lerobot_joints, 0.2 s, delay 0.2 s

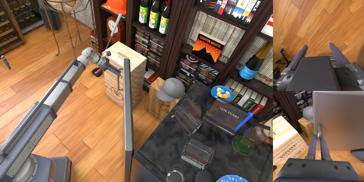R joints 25 138 129 -46 -75 -104, 637 -630 734, -7 -73 -68, -100 10 0, 12. L joints 0 155 188 0 -90 0, 793 169 657, 0 0 -100, 0 -100 0, 80. Torso joints 407. Camera -228 -603 1697, 59 -11 -80, -10 -99 6
{"right_j1.pos": 25.3, "right_j2.pos": 137.5, "right_j3.pos": 128.9, "right_j4.pos": -45.8, "right_j5.pos": -75.5, "right_j6.pos": -103.6, "right_grip.pos": 15, "left_j1.pos": -0.1, "left_j2.pos": 155.0, "left_j3.pos": 187.5, "left_j4.pos": -0.1, "left_j5.pos": -90.0, "left_j6.pos": 0.1, "left_grip.pos": 100, "t1.pos": 406.7}

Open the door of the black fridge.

{"right_j1.pos": 17.1, "right_j2.pos": 104.4, "right_j3.pos": 95.9, "right_j4.pos": -46.1, "right_j5.pos": -77.7, "right_j6.pos": -101.7, "right_grip.pos": 0, "left_j1.pos": 0.0, "left_j2.pos": 154.9, "left_j3.pos": 187.4, "left_j4.pos": 0.0, "left_j5.pos": -90.0, "left_j6.pos": 0.1, "left_grip.pos": 100, "t1.pos": 407.1}
